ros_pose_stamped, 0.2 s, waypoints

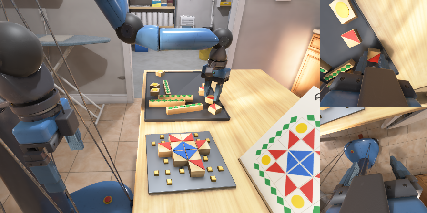R 171 -228 108, 10 0 -99, 0 -100 0, 94. L 575 195 35, 0 0 -100, 74 -67 0, 34. Base. Camera 348 -501 406, 2 85 -52, 100 -2 1
right_pose: {position: {x: 0.1712, y: -0.2278, z: 0.1084}, orientation: {x: -0.999, y: 0.000, z: -0.051, w: 0.001}}
right_gripper: {position: 0.0940}
left_pose: {position: {x: 0.5749, y: 0.1952, z: 0.0345}, orientation: {x: -0.915, y: -0.404, z: 0.000, w: 0.000}}
left_gripper: {position: 0.0338}
base: {forward: 0.0000, left: 0.0000, turn_left: 0.000}

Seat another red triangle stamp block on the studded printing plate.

right_pose: {position: {x: 0.1712, y: -0.2278, z: 0.1086}, orientation: {x: -0.999, y: 0.000, z: -0.051, w: 0.001}}
left_pose: {position: {x: 0.5746, y: 0.1946, z: 0.0448}, orientation: {x: -0.915, y: -0.404, z: 0.000, w: 0.000}}
left_gripper: {position: 0.0218}
base: {forward: -0.0001, left: -0.0001, turn_left: 0.000}
